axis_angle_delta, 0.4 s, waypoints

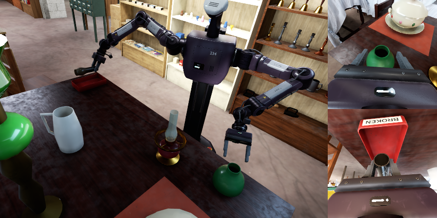R 110 -826 898, 50 -24 -84, 43 90 -1, 38. L 607 262 926, 86 7 -50, 8 -100 0, 84. Base. Camera 1300 98 1596, -78 -22 -58, -33 94 9

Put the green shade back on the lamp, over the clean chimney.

right position: 0.0 0.0 0.0; rotation: -0.60 -0.80 0.02 0.1; gripper: 3.3
left position: 3.9 0.3 -4.2; rotation: -0.16 -0.99 -0.02 0.3; gripper: 7.9
base: 0.0 0.0 0.0
